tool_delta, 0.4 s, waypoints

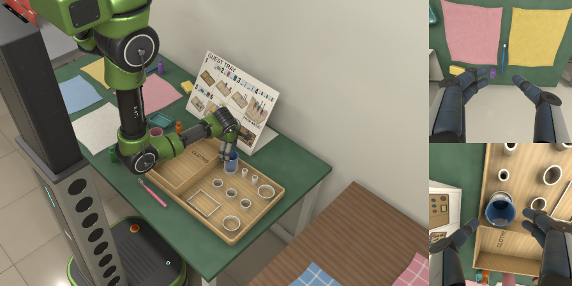R 65 1195 1105, 1 100 0, -42 0 -91, 74, tips 0 -46 145, 12 45 147, -12 45 147. L -378 1030 1723, 0 100 0, -66 0 75, 40, tips 0 29 146, 12 -28 146, -12 -28 146. Base. Camera 1312, 0 72 69, 100 0 0

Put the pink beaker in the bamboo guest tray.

R413498468499499472506t500495500i500504500m500505500 L500500500500500500499t500500500i500501500m500501500 B500500500
